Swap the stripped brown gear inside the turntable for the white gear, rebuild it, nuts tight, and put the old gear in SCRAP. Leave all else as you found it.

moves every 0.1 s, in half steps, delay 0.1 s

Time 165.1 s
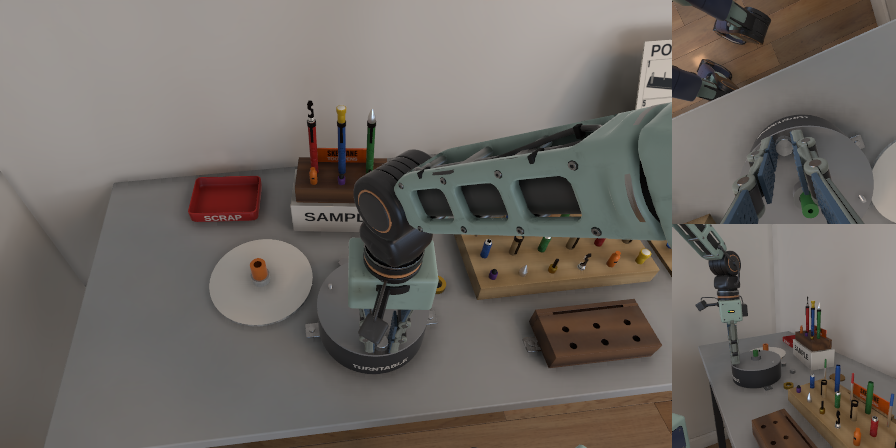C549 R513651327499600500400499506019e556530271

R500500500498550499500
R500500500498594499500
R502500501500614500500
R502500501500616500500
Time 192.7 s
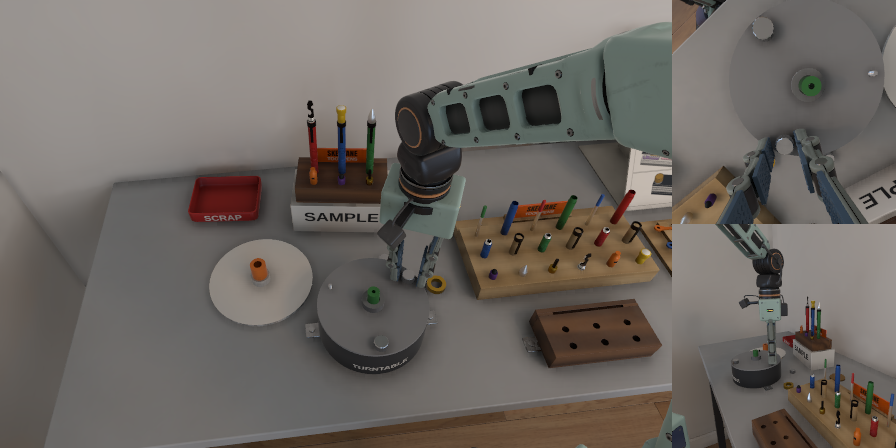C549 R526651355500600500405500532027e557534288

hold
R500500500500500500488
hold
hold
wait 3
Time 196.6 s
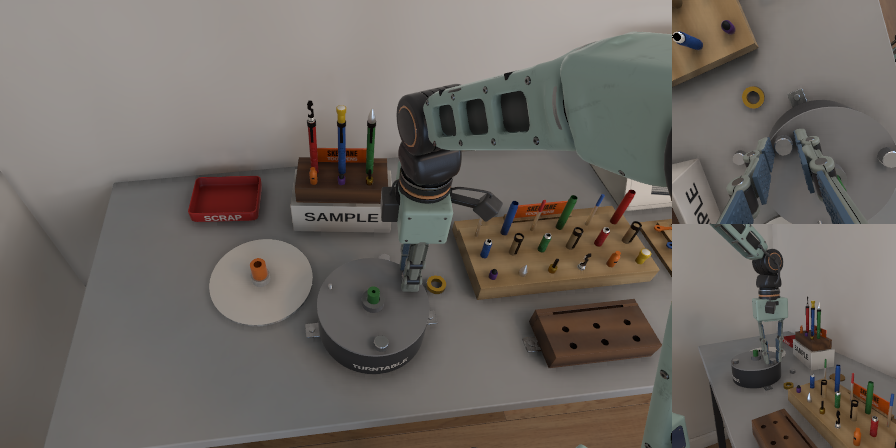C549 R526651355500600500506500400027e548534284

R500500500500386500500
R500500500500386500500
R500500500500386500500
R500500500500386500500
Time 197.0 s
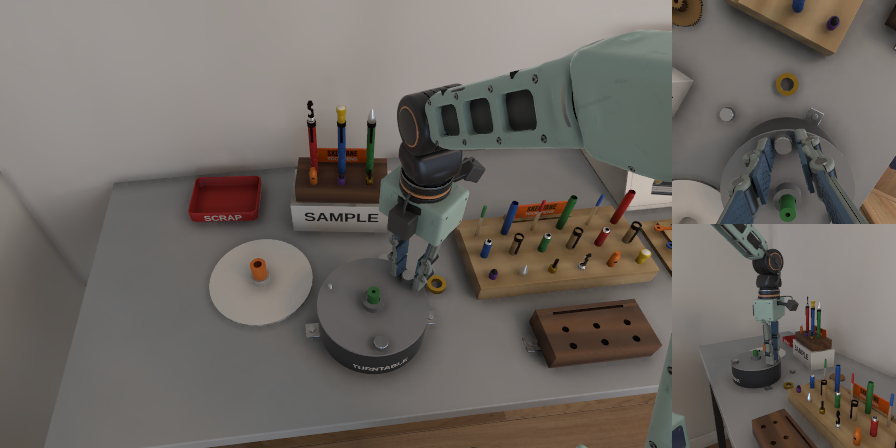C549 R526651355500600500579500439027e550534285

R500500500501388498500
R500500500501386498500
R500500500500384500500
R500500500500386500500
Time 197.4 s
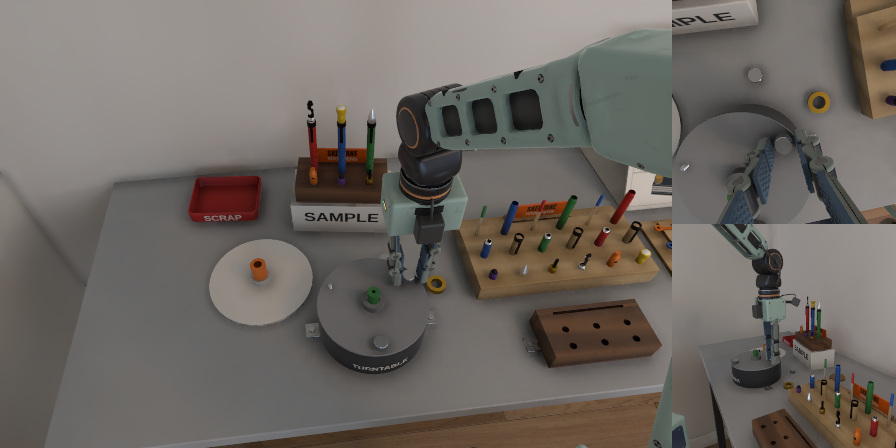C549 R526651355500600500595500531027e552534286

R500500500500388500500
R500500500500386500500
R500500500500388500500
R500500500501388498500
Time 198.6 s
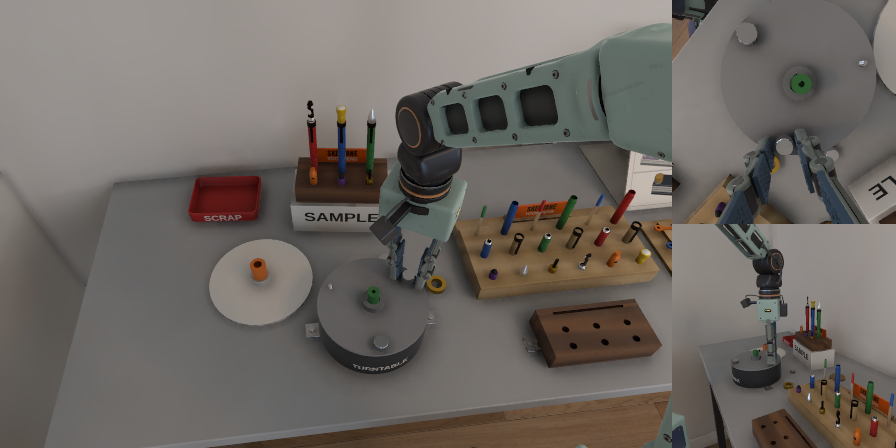C549 R525651355500600500407500536027e556534288

R500500500501478498500
hold
R500500500500500500500
hold
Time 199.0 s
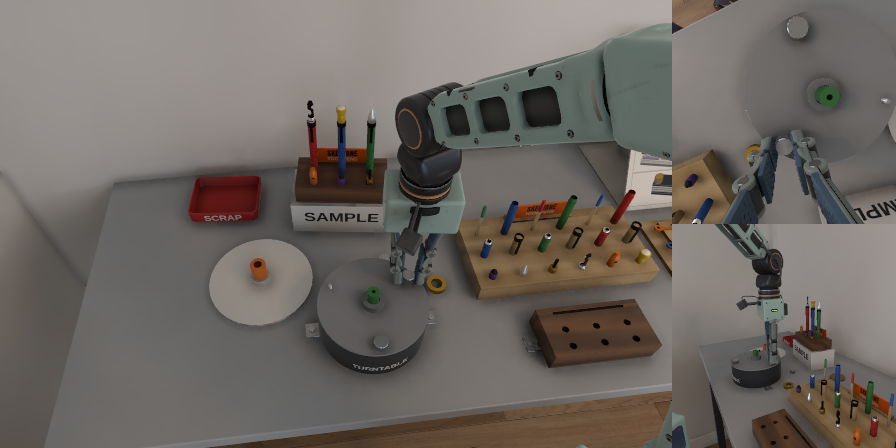C549 R526651355500600500400500507019e557534288

R500500500500508500500
R500500500500548500500
R500500500500592500500
R500500500499612502500
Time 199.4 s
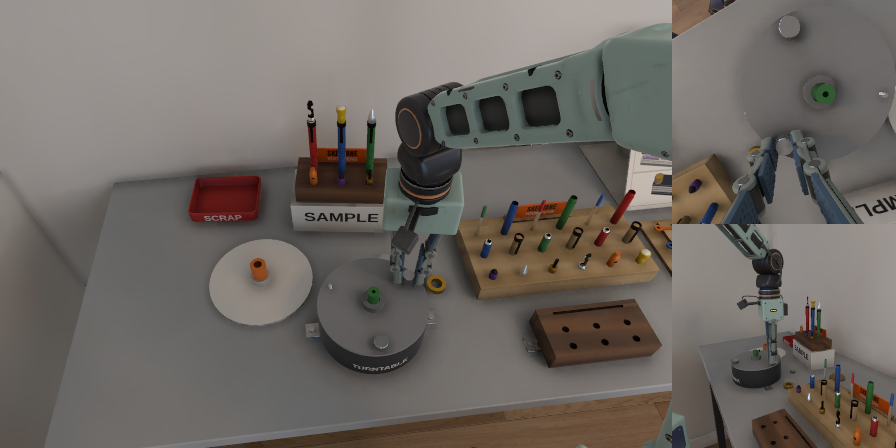C549 R525651355500600500402500521018e556534288

R500500500499614502500
R502500501500614500500
R502500501500616500500
R503500500500614500500
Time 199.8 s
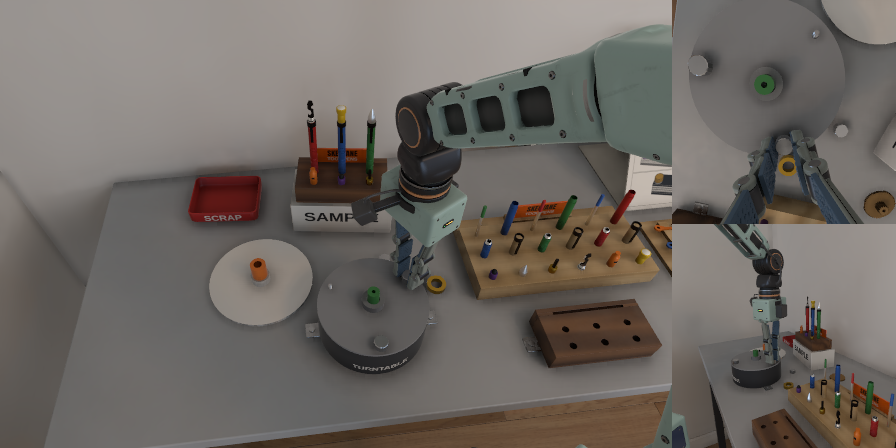C549 R525651355500600500461500592018e554534287

R501500498500614500500e501500498
R501500498500616500500
R501500498499614502500
R501500498499614502500
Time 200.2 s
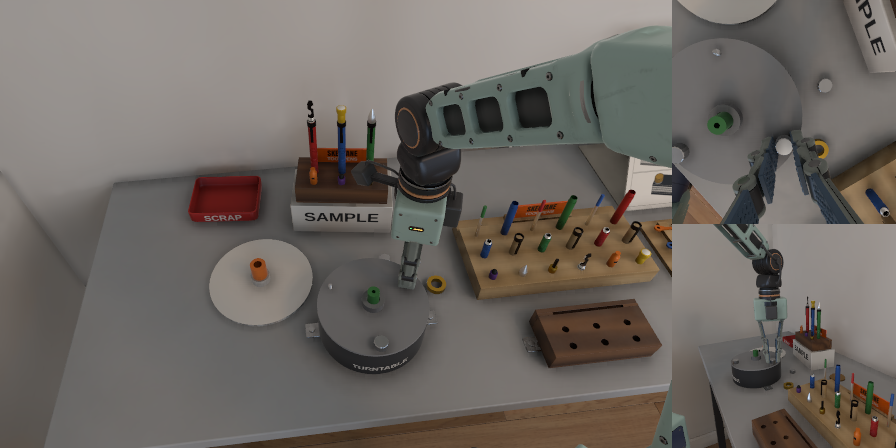C549 R525651355500600500535500594018e554534287

R501500498499616502500
R503500497497616500500
R503500497497612500500
R503500497499614502500
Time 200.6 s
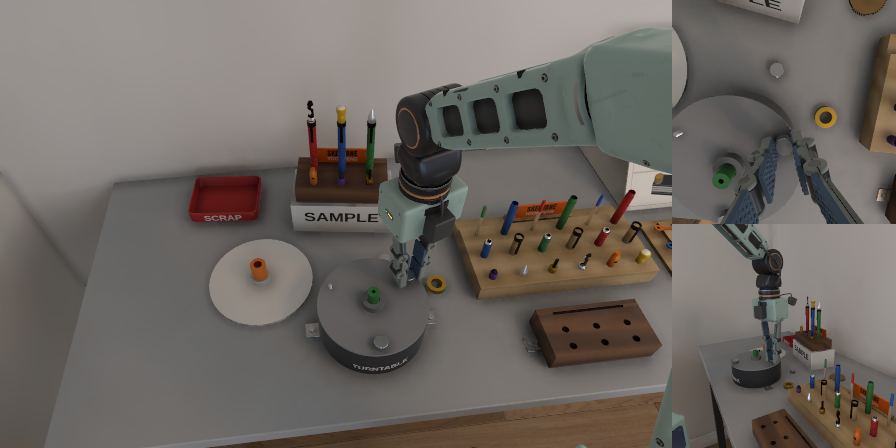C549 R525651355500600501594500534018e553534286

R500500497499616502500
R500500497499616502500
R500500497499614502500
R500500497499616502500
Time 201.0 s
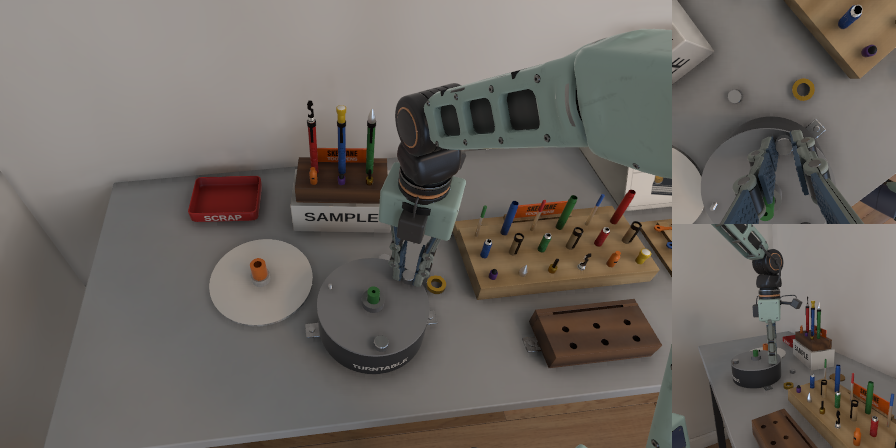C549 R526651355501600500581500442018e550534285

R500500497499608502500
R500500497499568502500
R500500497500522500500
hold
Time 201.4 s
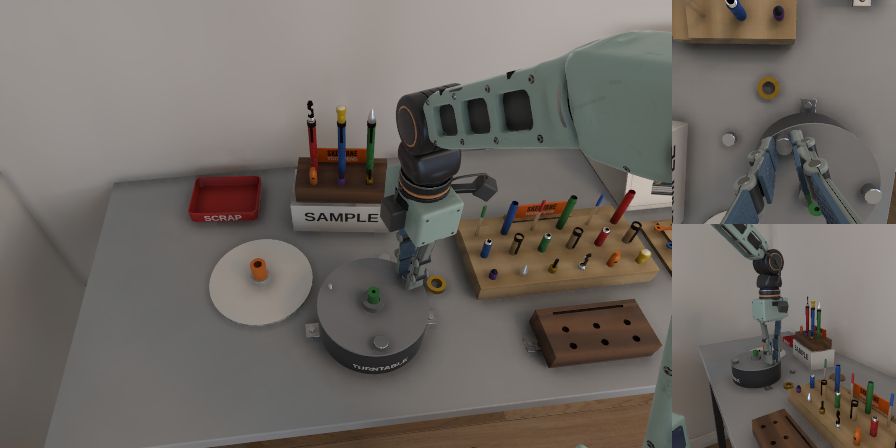C549 R526651355500600500532500405018e549534285

hold
R498500499500548500500
R498500499500596500500
R498500499499612502500
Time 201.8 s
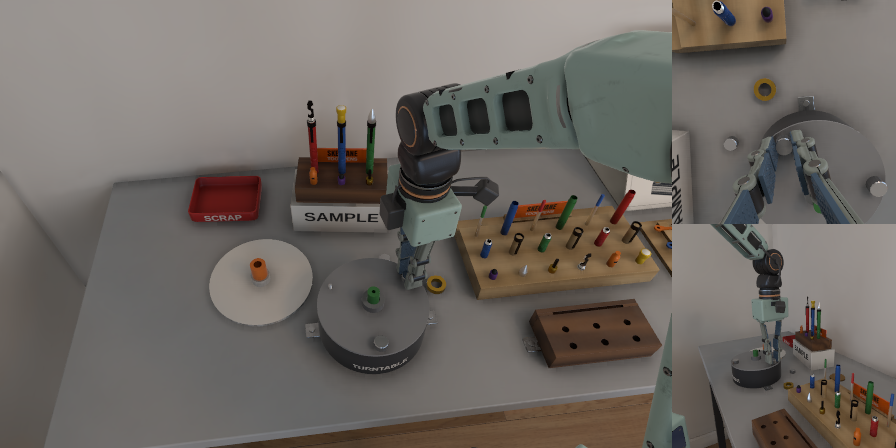C549 R526651355501600500518500402018e549534285

R500500500499610502500
R501500498500586500500
R500500500501560498500
R500500500500538500500
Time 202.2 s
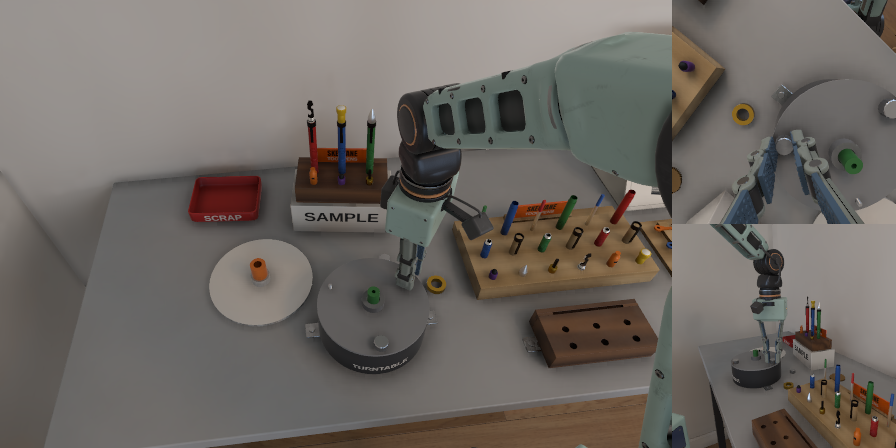C549 R526651355500600500445500417019e547534284

R500500500500524500500
R500500500500512500500
hold
hold
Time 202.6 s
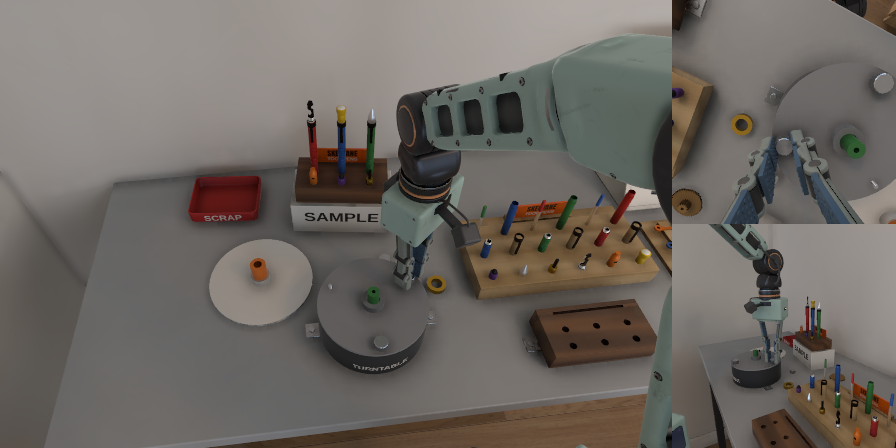C549 R526651355500600500430500428018e547534284

R500500500500502500517
hold
hold
hold
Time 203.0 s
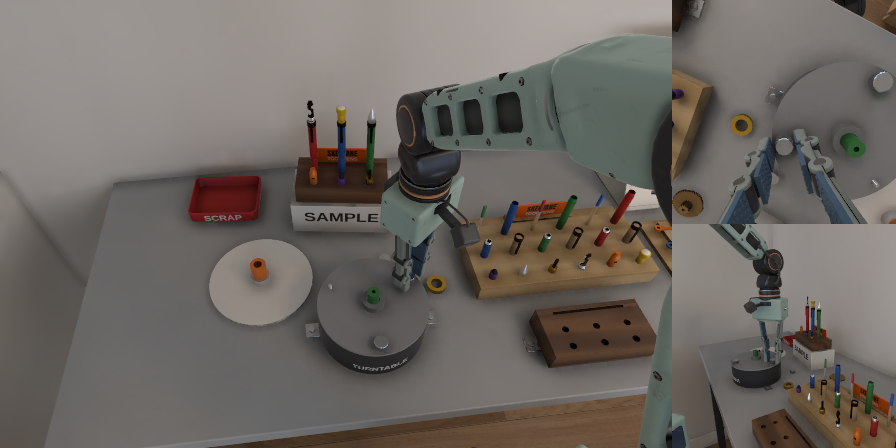C549 R525651355500600500429500429031e547534284

hold
hold
R500478500500474500500
R499460504500444500500
R496460515500424500500
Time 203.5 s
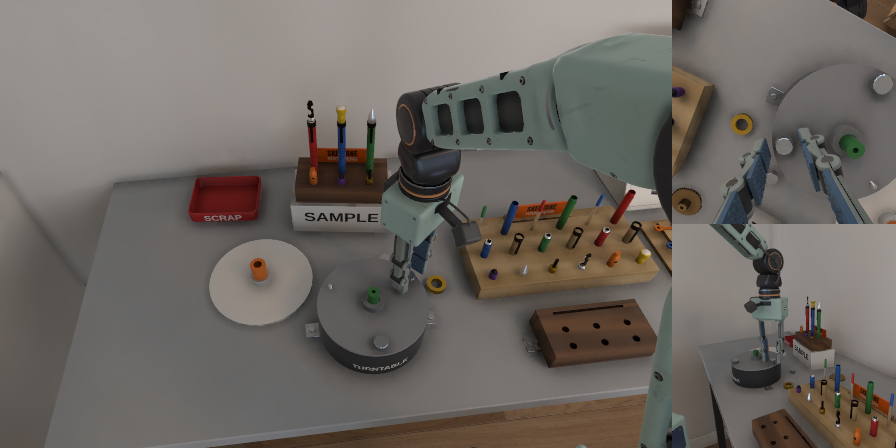C549 R525650355500600500435500424036e547534283

R490474528500412500500
R485486540500406500500
R484496547500406500500
R483500548500408500500
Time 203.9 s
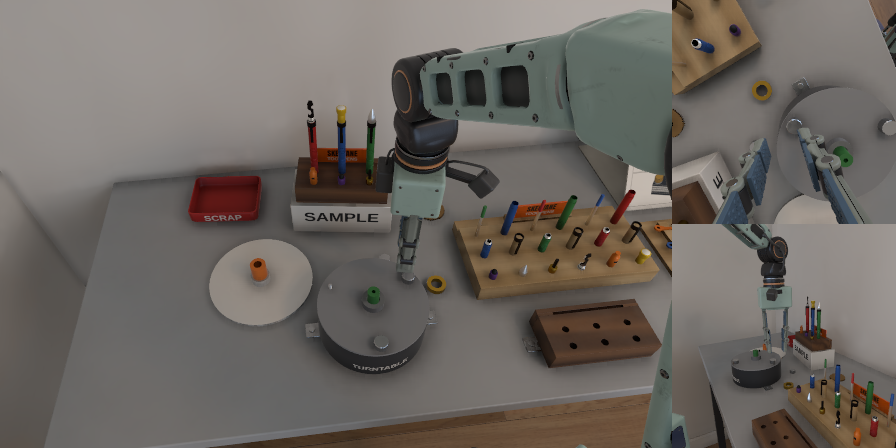C549 R523643361500600500501500400036e547535288

R483502548500408500500
R484506544500406500500
R486514538502406501500
R491526529502404501500
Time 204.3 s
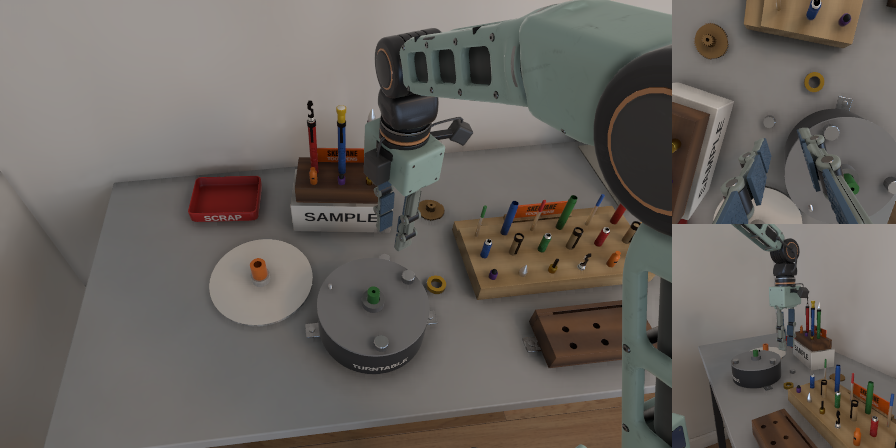C549 R520644370500600499558499419036e544538295

R495538519502408501500
R497548510502406501500
R499550504503408500500e513512529
R500546500503416500500
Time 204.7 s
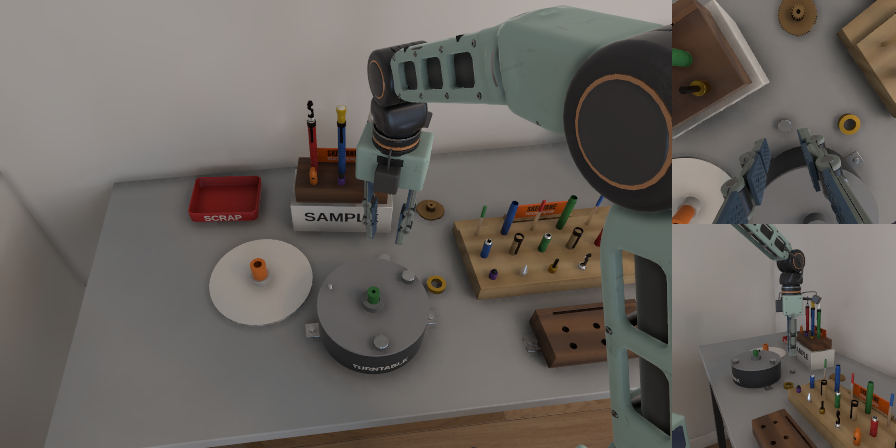C549 R519652375500600500597500477036e544541302

R500538500500430500500
R498522499500458500500
R498506499500486500500
hold
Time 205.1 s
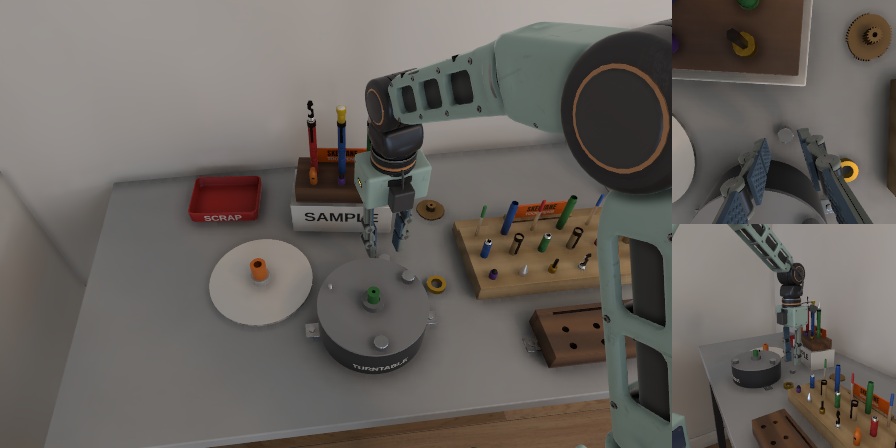C549 R518660375500600500596500527036e547543306

hold
R502518501
R503534500
R503538500
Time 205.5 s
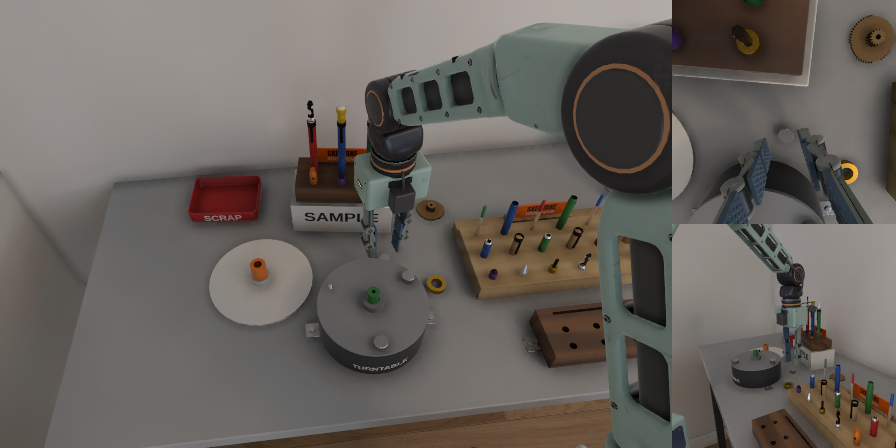C549 R519662375500600500596500528036e546544308

R503532500
R502520501
R500506500
hold
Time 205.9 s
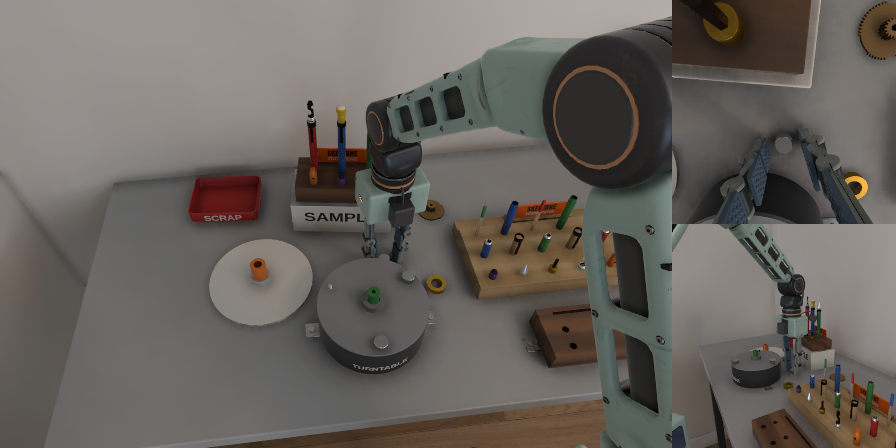C549 R519668375500600500596500528036e545546310

R500500500500500500475
R500500500
hold
hold
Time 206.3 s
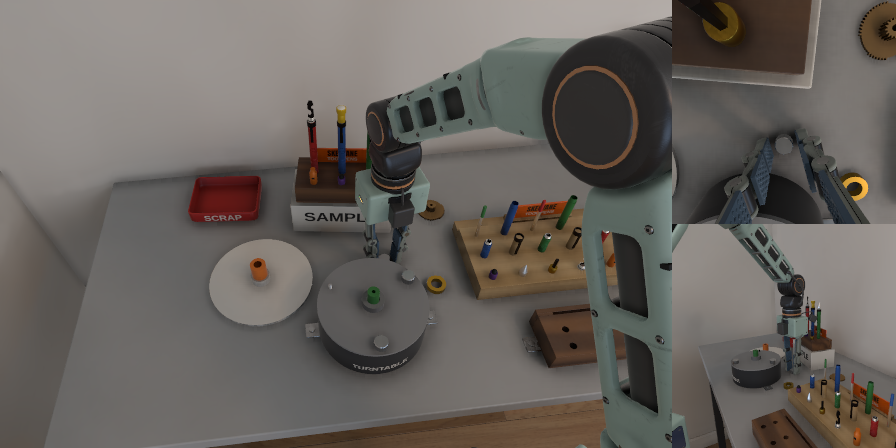C549 R519668375500600500596500528020e545546310

hold
hold
hold
hold
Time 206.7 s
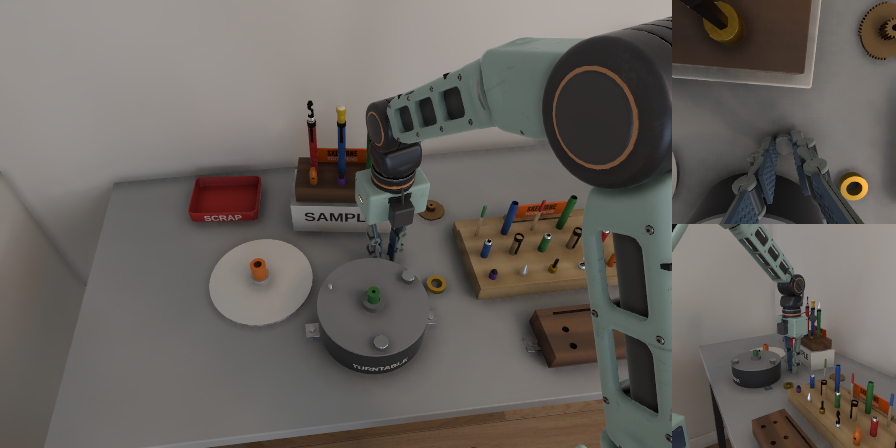C549 R519668375500600500596500528018e545546310

R500476500500474500500
R498450499500446500500
R497434497500424500500
R495428496500408500500
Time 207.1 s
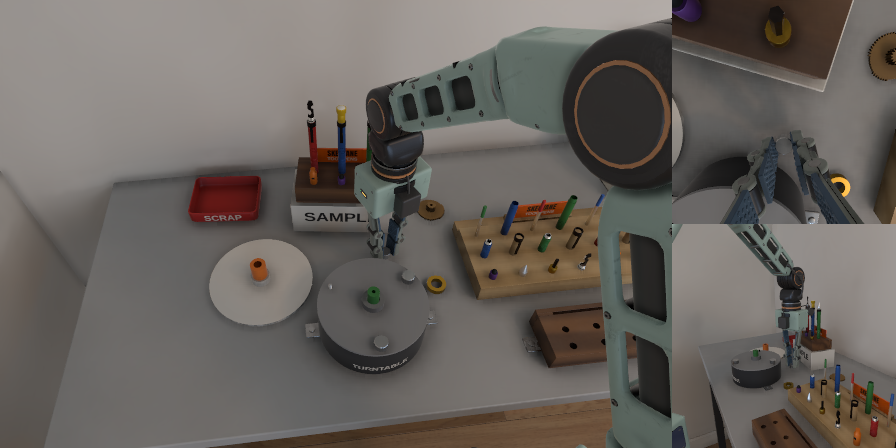C549 R519661375500600500585500552018e547544308

R492428494500400500500
R489434488500400500500
R480448481500398500500
R467464470500398500500
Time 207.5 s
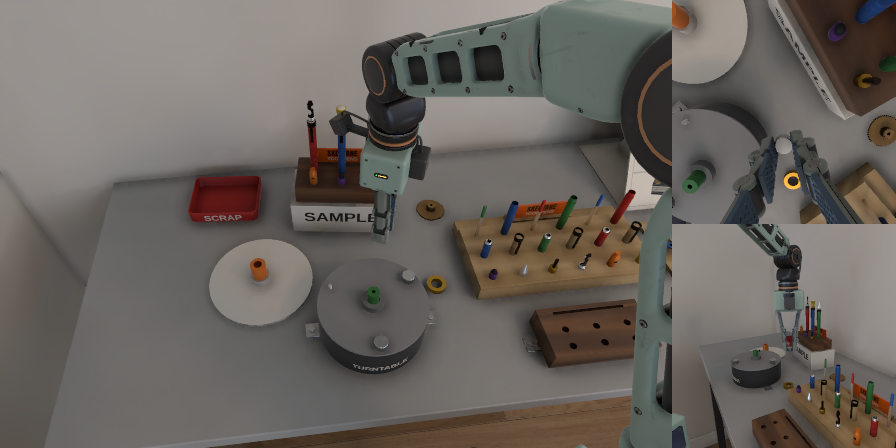C549 R517645373500600500527500596018e553540302

R455478460500398500500
R453488453500400500500
R450490451500400500500
R449488452500400500500
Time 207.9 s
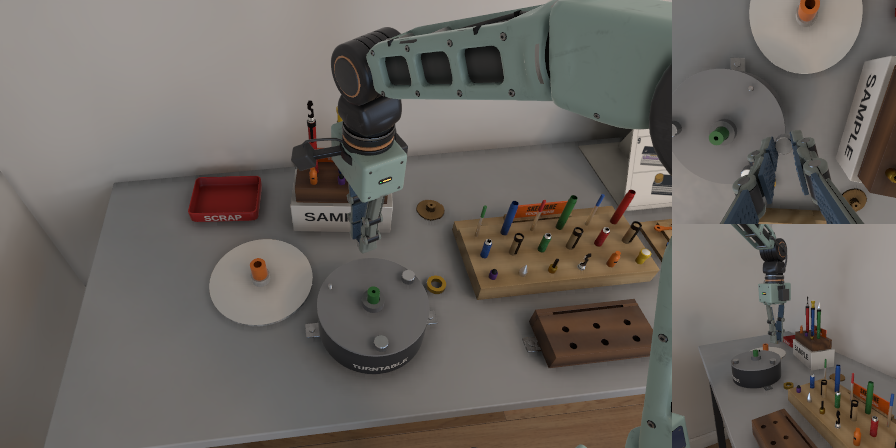C549 R506641363500600500444500583018e554537297

R449488452500398500500
R453492456500404500500
R464500465500414500500
R477510478499432502500
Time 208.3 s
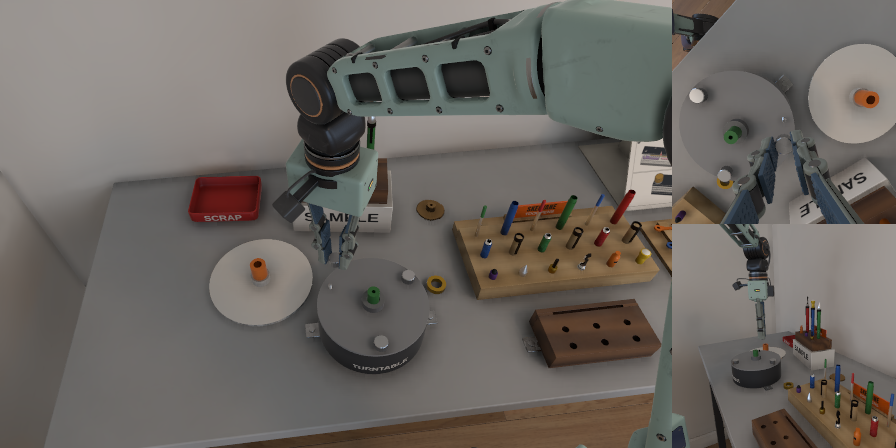C549 R497639354501600500405501532018e553537296

R491510489499460502500
hold
hold
hold
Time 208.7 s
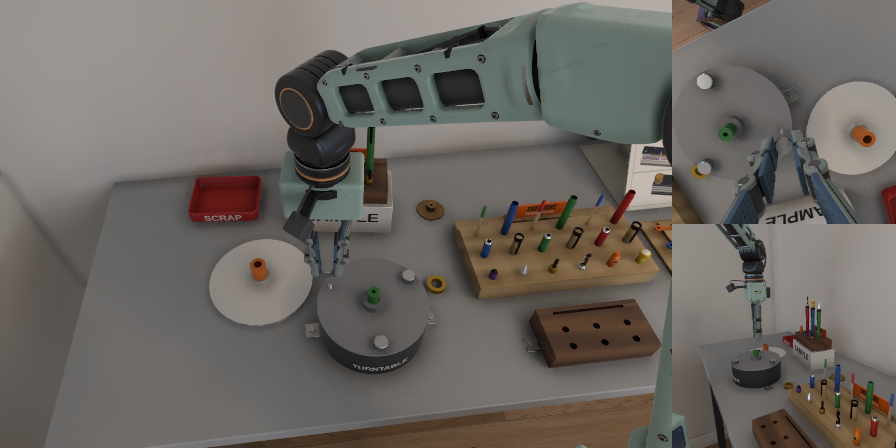C549 R495640352500600500400500507018e553537296

R503520503500500500500
R504538501
R504542501
R501532498
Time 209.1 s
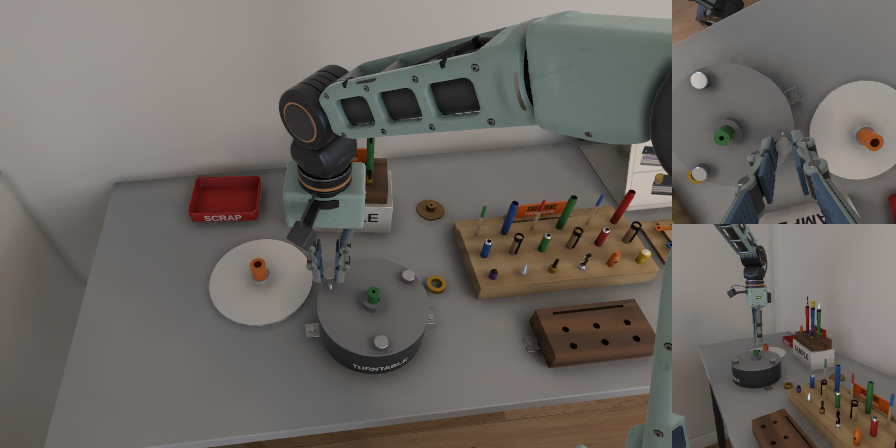C549 R495646352500600500400500507018e553538298

R500524500
R500518500
hold
hold
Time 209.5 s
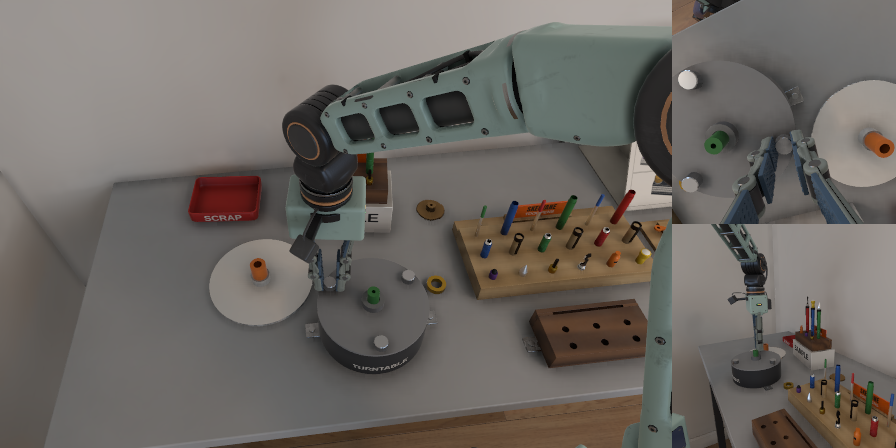C549 R496651352500600500400500507019e552539300

hold
R500502500500550500500
R500502500499600502500
R500502500499616502500
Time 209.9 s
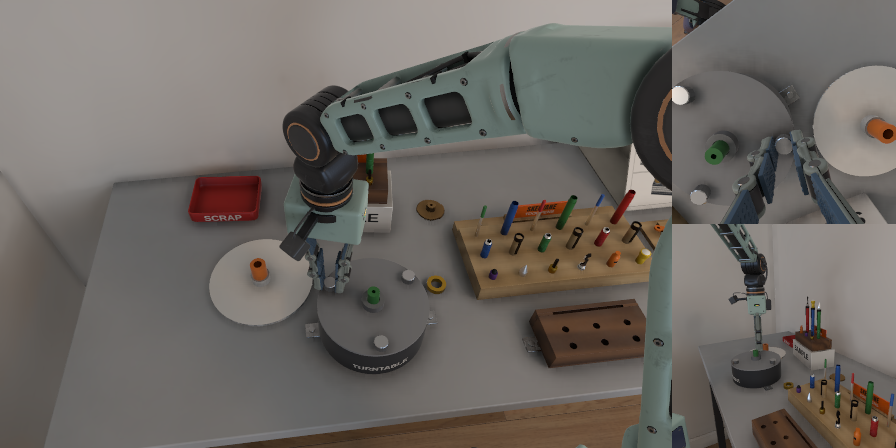C549 R496651352500600500406500533018e552539300

R500502500500616500500
R500502500498618499500
R500502500497618500500
R500504500500618500500
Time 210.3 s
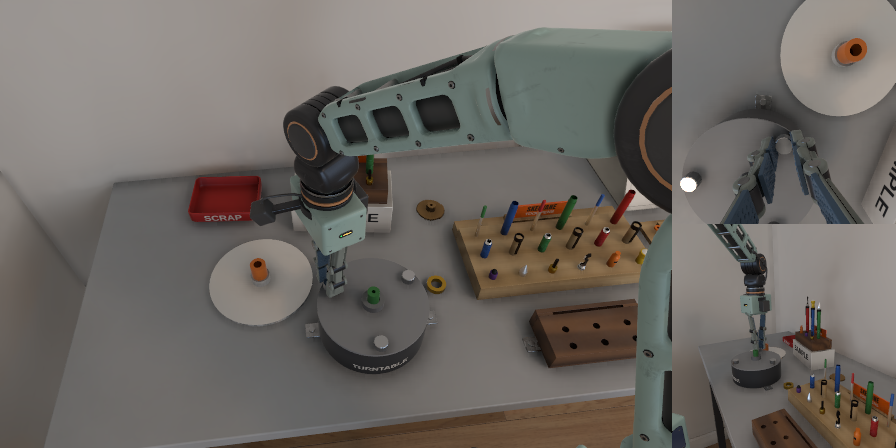C549 R495651352500600500476500597018e547538296

R501504498498620499500
R500504500497618500500
R500504500498616499500e493500496
R500504500498620499500
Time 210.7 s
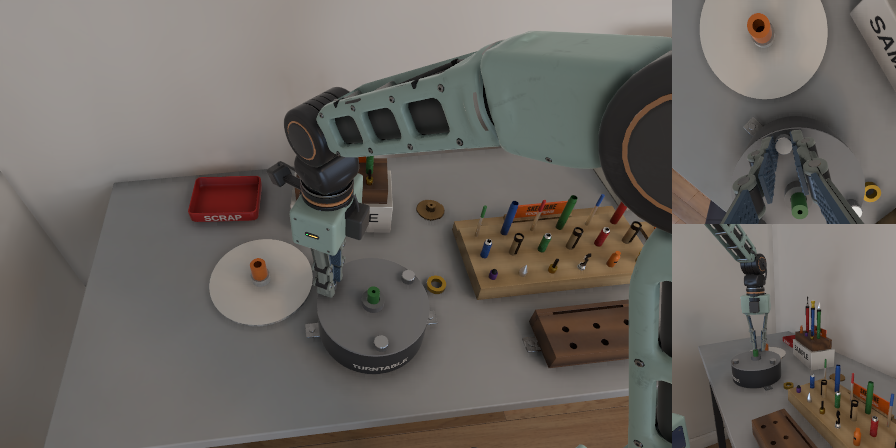C549 R495651352500600500551500586018e545538294

R501504498499620502500
R501504498499618502500
R500502500497620500500
R500502500497618500500
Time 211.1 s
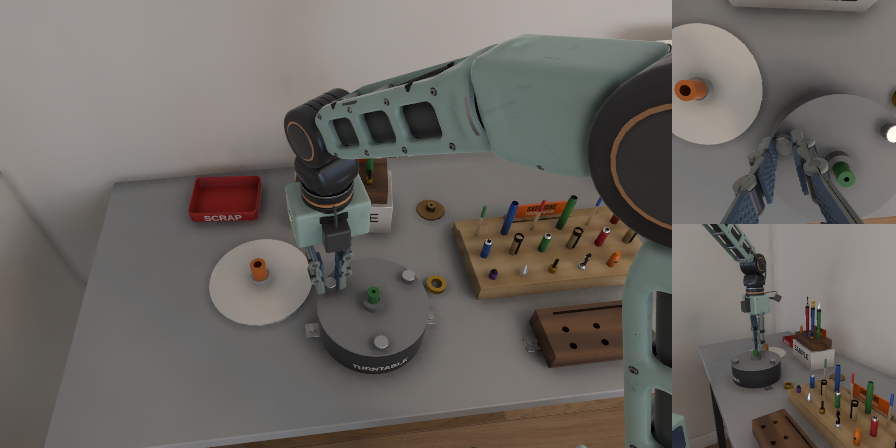C549 R495651352500600500600500501018e542538292

R501502498500616500500
R501500498500618500500
R503500500500620500500
R502498501500618500500
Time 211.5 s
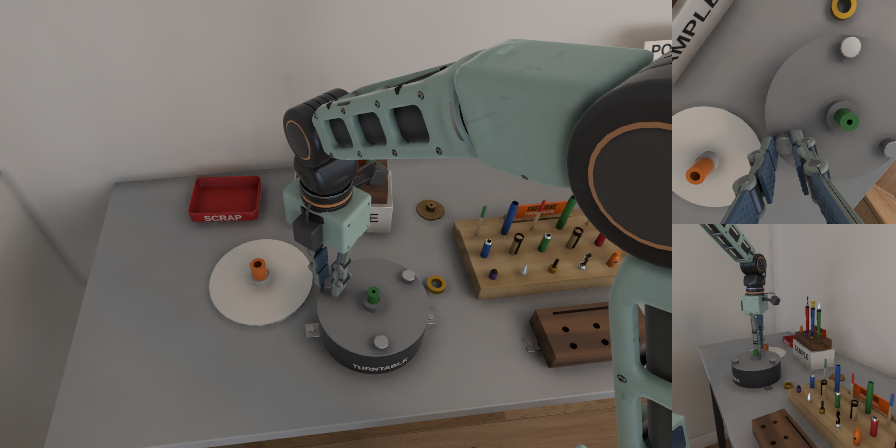C549 R495651352500600500564500424018e539538290

R502498501499620502500
R503496500499620502500
R503496500498610499500
R503496500498570499500
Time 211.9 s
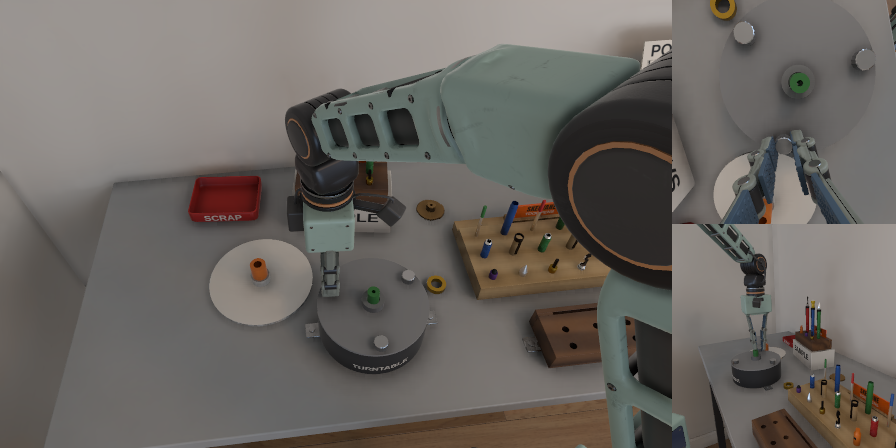C549 R495651352499600500492500400018e537538288

R503496500500524500500
hold
hold
R500500500500500500500
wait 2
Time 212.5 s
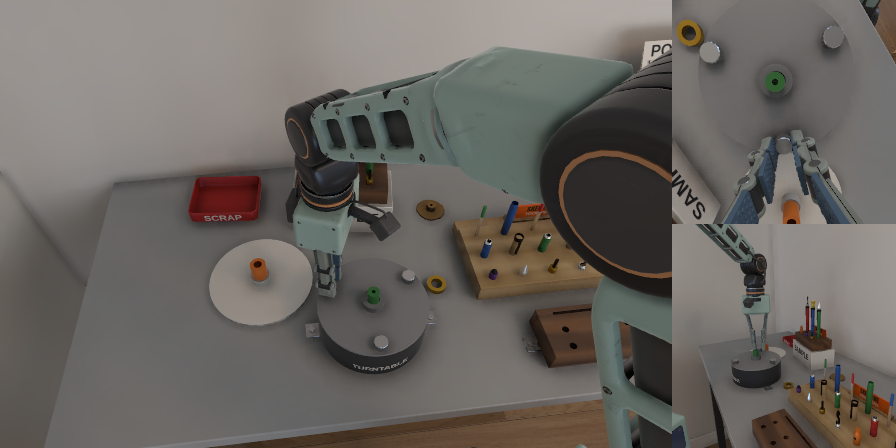C549 R495651352499600500471500404018e536538287

hold
R503498500500494500510
R503496500498482499509
R500496500501444498500
R499500502501404498500
